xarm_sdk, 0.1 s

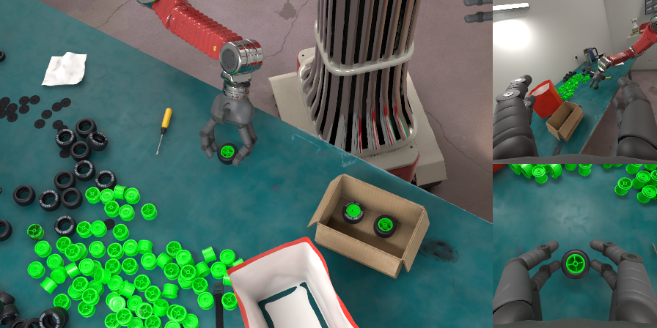R 410 -470 808, 49 -33 -81, -55 -83 0, 47, tips 18 -32 146, 18 31 146, -18 33 146, -18 -32 147. L 466 54 1152, 0 -100 -7, -91 3 -41, 126, tips 18 74 147, 18 -74 147, -18 -74 147, -18 74 147. Camera 1237 -503 2241, -48 4 -88, 22 97 -7
right.set_servo_cartesian([410.1, -469.8, 807.6, 179.7, -35.9, -33.3])
right.set_gripper_position(317)
right.move_thumb(18.4, -31.8, 146.5)
right.move_index(18.4, 31.3, 146.4)
right.move_middle(-18.4, 33.0, 146.5)
right.move_ring(-18.4, -31.7, 146.7)
left.set_servo_cartesian([466.1, 54.0, 1151.8, -99.7, -65.7, -171.1])
left.set_gripper_position(850)
left.move_thumb(18.4, 74.0, 146.6)
left.move_index(18.4, -74.1, 146.5)
left.move_middle(-18.4, -74.1, 146.5)
left.move_ring(-18.4, 74.1, 146.5)

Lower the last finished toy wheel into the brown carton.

right.set_servo_cartesian([422.6, -458.5, 846.3, 179.7, -35.8, -31.3])
right.set_gripper_position(327)
right.move_thumb(18.4, -32.4, 146.5)
right.move_index(18.4, 32.2, 146.4)
right.move_middle(-18.4, 31.8, 147.2)
right.move_ring(-18.4, -32.6, 146.7)
left.set_servo_cartesian([466.5, 54.0, 1151.6, -99.7, -65.6, -171.1])
